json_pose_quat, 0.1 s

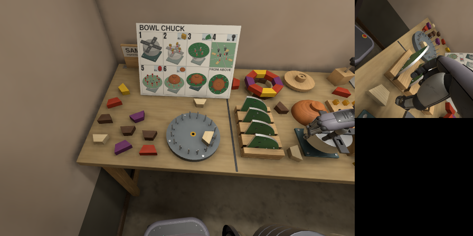R 331 -460 984, 1 0 -100, 18 98 0, 28, tips 12 10 105, 12 66 105, 5 37 62, -8 34 55. Base. Head -6 54. Camera 122 -10 1442, 58 -6 -81, -10 -100 0
{"arm": {"position": [0.331, -0.460, 0.984], "rotation": [0.005, 0.093, 0.996, 0.000], "gripper": 0.028, "thumb": [0.012, 0.010, 0.105], "index": [0.012, 0.066, 0.105], "middle": [0.005, 0.037, 0.062], "ring": [-0.008, 0.034, 0.055]}, "base": [0.000, 0.000, 0.000], "head": [-0.100, 0.949]}

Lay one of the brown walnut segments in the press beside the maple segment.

{"arm": {"position": [0.331, -0.460, 1.005], "rotation": [0.003, 0.093, 0.996, 0.001], "gripper": 0.025, "thumb": [0.012, 0.013, 0.105], "index": [0.012, 0.065, 0.105]}, "head": [-0.098, 0.949]}
